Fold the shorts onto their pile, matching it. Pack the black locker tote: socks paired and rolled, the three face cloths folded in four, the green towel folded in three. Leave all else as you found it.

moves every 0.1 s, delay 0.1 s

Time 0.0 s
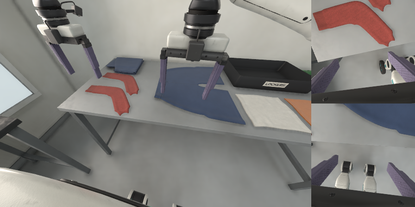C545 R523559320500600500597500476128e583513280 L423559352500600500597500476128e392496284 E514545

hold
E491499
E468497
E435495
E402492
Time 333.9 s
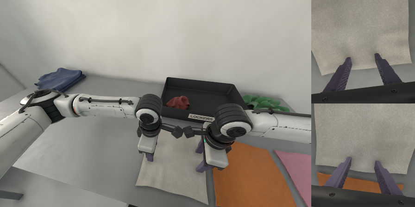C543 R544618289501600500522500598061e617549271 L496618298500600500479500402060e421555304 E506543

R500505500501499501500 L500505500
R500504500 L500504500
R500503500500500500497 L500503500499500500497
R500503500499500500496 L500503500499500500509
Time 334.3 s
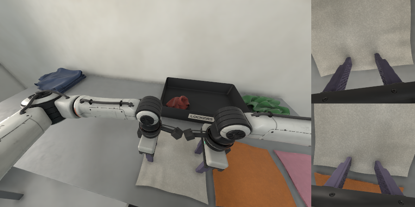C543 R544619289500600501521499598061e617550271 L496619299500600500479501402060e421556304 E506543

R500503500500500500509 L500503500
R501503500
hold
hold
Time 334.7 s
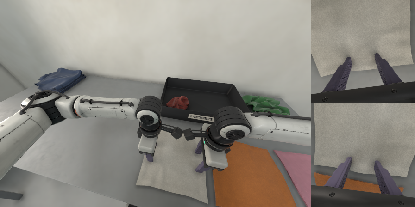C543 R544619289500600501520500598059e617550271 L496619299500600500479500402060e421556304 E506543

hold
L500503500500500500490
hold
L500503500500500500514
hold
L500503500500500501509
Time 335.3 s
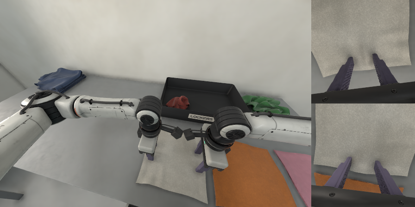C543 R544619289500600501520500598059e617550271 L496619299501600500479500402050e421556304 E506543

hold
hold
hold
L499503499
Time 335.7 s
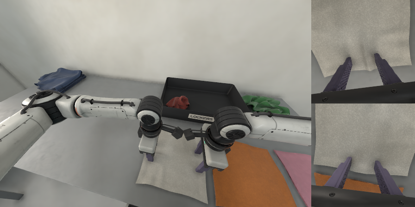C543 R544619289500600501520500598059e617550271 L496619299500600500479500402059e422556304 E506543

R501503500500500499492 L499503499500500500492
hold
R501502500 L500502500
L500502500499500500495
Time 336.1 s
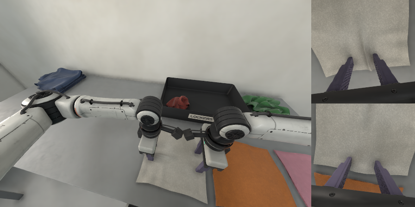C543 R544619289500600501520499598056e617550271 L496619299500600500479500402051e421556304 E506543

R500502500500501500495
hold
hold
R500502499500500500493 L499502499500500500493
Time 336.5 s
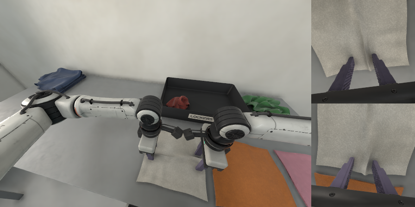C543 R544619289500600501521499598047e617550271 L496619299500600500479500402047e421556304 E506543

hold
hold
R501502500499500500494 L500502500500500500494
hold
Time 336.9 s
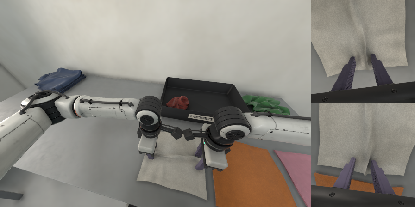C543 R544619289500600500521500598034e617550271 L496619299501600500479500402034e421556304 E506543

L500502499
R501502500500500500494 L500502499500500501494
hold
hold
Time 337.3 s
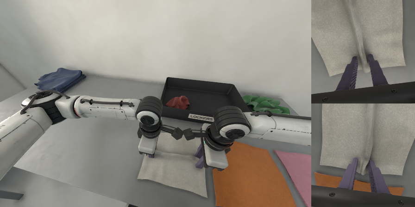C543 R544619289500600500520500598028e617550271 L496619298500600500479500402028e421556304 E506543

R500502499500501500494 L499502500499500500494
hold
hold
R500502500500500500493 L500502500500500500494
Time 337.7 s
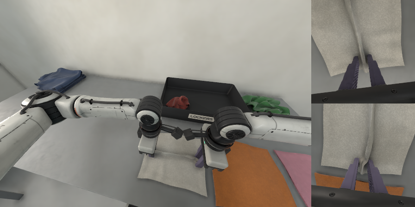C543 R544619289500600500521500598023e617550271 L496619298500600500479500402022e421556304 E506543

hold
R501502500 L500502499
R501502500500500500494 L499502499500500500493
hold
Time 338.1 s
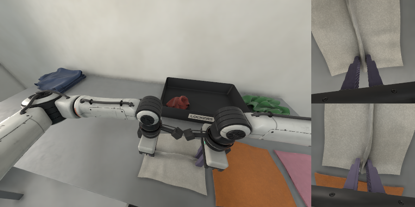C543 R544619289500600501521499598012e617550271 L496619298500600500479500402010e421556304 E506543

R500502500500500499494
R500502500499500499494
R501502500499500500504
hold
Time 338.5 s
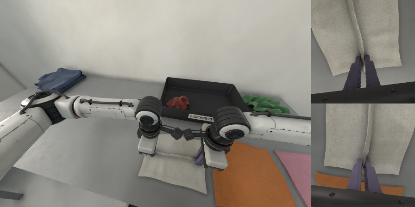C543 R544619289500600500520500598008e617550271 L496619298501600500479500402010e421556304 E506543

hold
R501502500500501500495 L500502500500499501495
R501502499500501500494 L500502499500499501495
R500502499500500499494 L499502499499500500495
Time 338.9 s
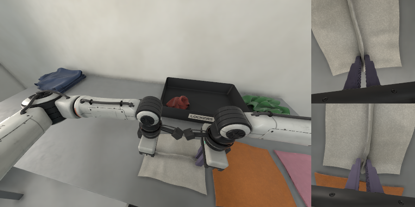C543 R544619289499600500521500598010e617550271 L496619298500600501480500402007e421556304 E506543

R500502499500500499495
hold
R501503500
hold
L499502500500500501490
hold
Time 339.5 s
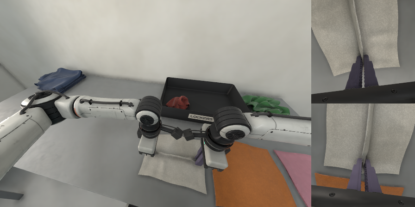C543 R544619289500600500521500598008e617550271 L496619298501600500479500402006e421556304 E506543

hold
hold
L499502500500500500500
hold
hold
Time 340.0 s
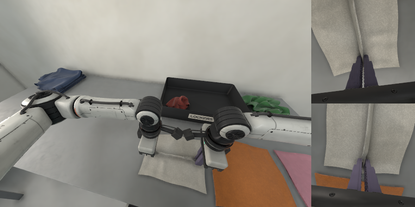C543 R544619289500600500521500598007e617550271 L496619298500600500479500402005e421556304 E506543

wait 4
R501500499 L499500499
R501497498499500500500 L499497499499500501500
R501492498498500500500 L499492498498500501500
R501487497498500500500 L498487497497500501500
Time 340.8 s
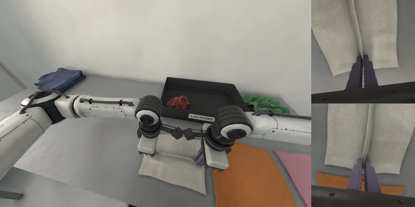C543 R544617288500600499521501598007e617549271 L496617297500600499479499402005e421555304 E506543

R500484496497500500500 L498484496497500501500
R500483496497500501500 L498483496497500501500
R500483496496500501500 L498482496497500501500
R499483495496500500500 L499483496496500501500
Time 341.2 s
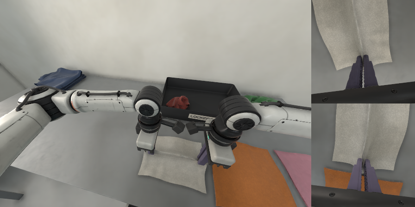C543 R544611286498600495521505598007e617547271 L495611296499600495479495402005e421553305 E506543

R499483493496500500500 L498483494495500501500
R499482492495500501500 L498483492495500502500e502490502
R499481490494500501500 L497481491494500502500e501481503
R498480489493499501500e498490502 L497480490493500502500e501477503
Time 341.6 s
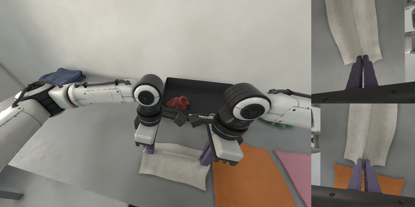C543 R543601283497599487521513597007e617542272 L494601292498599487479487403005e422546306 E506543

R497480487492499501500 L497480488492500502500e500484501
R497480487492500501500 L497480488492500502500e501484501
R498483488492500502500e498499502 L497483488492500502500e501482501
R498485489492500502500e499499502 L497484490492500502500e502488501
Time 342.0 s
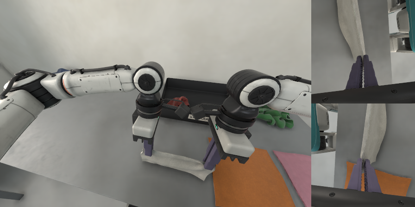C543 R542594278495597478520523595007e617539273 L493594288495597477480477405005e422541307 E506543

R499488491493500501500e500497501 L498488492493500502500e502494500
R499493493494500501500 L498493494494500502500e502500501
R499497496495500501500 L499497497495500501500e502503501
R500500498496500500500 L499500498496500501500
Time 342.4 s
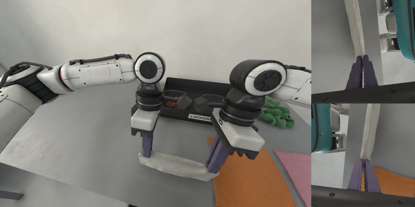C543 R541590274493594468520533592007e616539273 L493590285494594467480467408005e423539307 E506543

R500502498496500500500 L499502498497500501500
R500502499497500501500 L500502500497500501500
R501504501497499501500 L500504502497500501500
R502506504497499500500 L500506504497500501500
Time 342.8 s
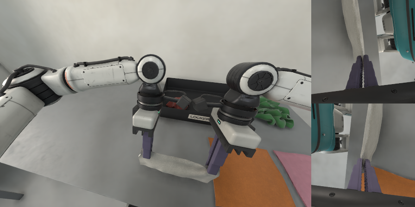C543 R541591274492593464519537591007e616540273 L493591284493593464481463409005e424539307 E506543

R502510508497500500500 L501509507497500501500
R502512510497500500500 L501512510497500501500
R503514512497500500500 L502514512497500501500
R504516514497500501500 L503516514
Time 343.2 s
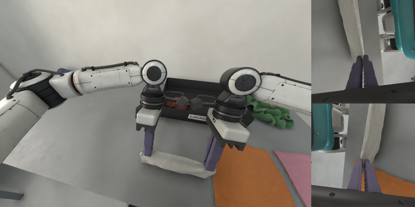C543 R542596278491591459519542589007e615543274 L493596289491591459481458411005e425543307 E506543

R504517514 L503516515498500501500
R504517514498500500500 L503516515498500501500
R504515514498500500500 L503515514498500500500
R504514514498500500500 L503514513498500500500
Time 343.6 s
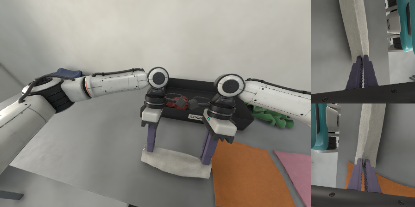C543 R543603284490589456518545587007e614547275 L495603295491589456482455413005e428547307 E506543

R503513513498500500500 L503513512498500501500
R503512512498500500500 L502512512
R503512512498500500500 L502512512498500500500
R503512512 L503512513498500500500
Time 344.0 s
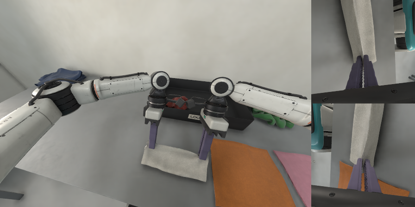C543 R544608289490588453518548586007e612549276 L496608300490588453482452414005e431549307 E506543

R503512512499500500500 L503512513498500501500
R503512512498500501500 L502512512
R503511512 L502511511499500500500
R503510511499500500500 L502510511498500500500
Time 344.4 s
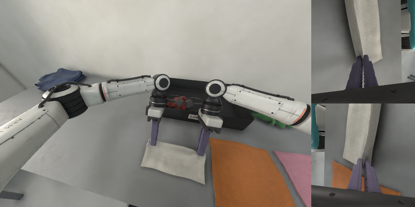C543 R546614295489586451518550584007e609552278 L497614306490586451482450415005e436552307 E506543

R502509509499500500500 L502509510
R502507507499500500500 L502507508499501501500
R502505505 L501505505
R501503503 L500503503
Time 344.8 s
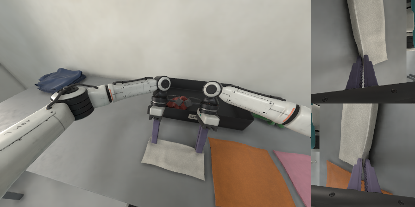C543 R546617299489586450518552584007e607554279 L498617309489585449482448417005e440554307 E506543

R500502502499500500500
hold
R501500499
R501500499 L500500500
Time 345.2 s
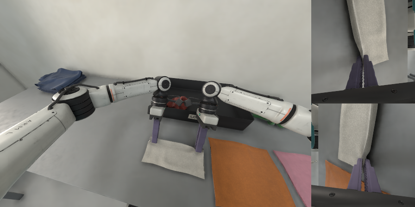C543 R546617299489585449518552583007e606554280 L498617310489585449482448416005e440554307 E506543

hold
hold
R501500502 L500501502
R501500504 L500501504
R501501506 L501501506
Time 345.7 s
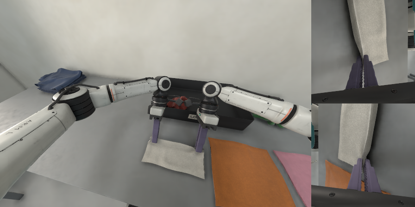C543 R547617300489585449518552583007e606554280 L498617310489585449482448416005e441554307 E506543

R502501506500500499509 L501500506500500500514
L501500504500500500511
R501499502500500500519 L500499502500500500522
R500498501 L500498501
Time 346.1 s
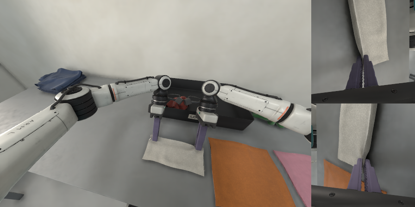C543 R547617302489585449518552584007e605554281 L498617312489585449482448417019e443554307 E506543

R500498501500500500518 L501498501500500500513
R500497501 L501497501
R500496502 L500496501
R500495503 L501495503
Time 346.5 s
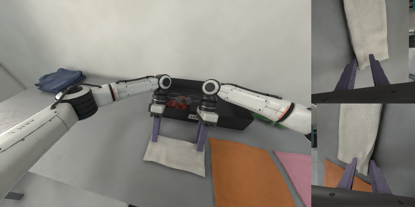C543 R547616302489585449518552584032e605553281 L499616313489585449482448417032e443553307 E506543

R500493504501500500500 L501493504501500500500
R501490506 L501491506e500490501
R502489508502500500500 L501489508502500500500e501485502
R502489509502500499500 L502489509502500499500e502485502
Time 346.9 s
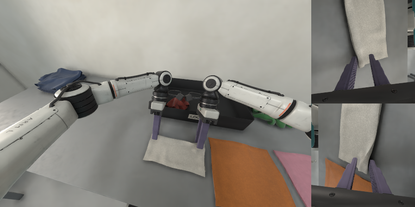C543 R548613304489586450518551584032e605552282 L499613314489586450482449416032e443550307 E506543

R502489508502500499500 L503489507502500499500e502487501
R501492506502500500500 L502492506
R501494504502500499503 L501494504501500500503
R500495502501503498500 L499495502502500500500
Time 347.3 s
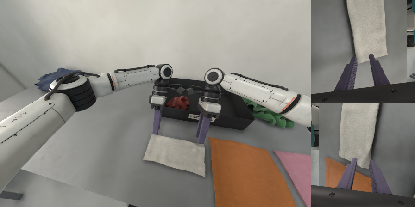C543 R548608308490588453519548586032e604549282 L500608318490587452482451415032e445544308 E506543

R498493500501507496507 L497494501503500499507
R497489498503511494500 L495491500504500498500
R496486497504513492503e506487497 L493488500505500498511
R495484497504515492500e505485498 L492485499507499497500
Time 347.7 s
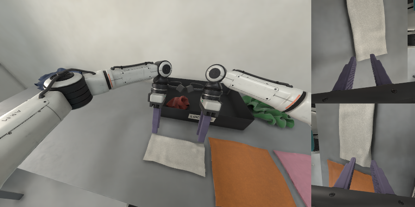C543 R547605308490590457530544585039e605547282 L499605318491589456481455413039e441543308 E506543

R495485497505516492503 L491483500507499496504
R494488497505515493500 L490483500507500497500
R493492497505515493500 L490484500507500497503
R493496497504516493500 L490487501507499497500
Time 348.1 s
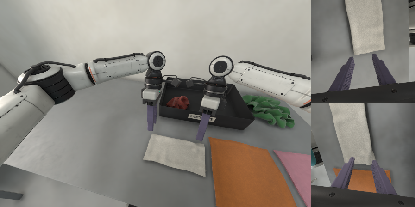C543 R545598306493594466554533578045e607541281 L495598318496594467480467408047e430538308 E506543

R492499496504516494505 L489489501506499497500e480489496
R490501496504516495500 L489492501505500497500
R489501496504516495500 L488494501504500497504
R487501495505517495500 L487495502504500497500
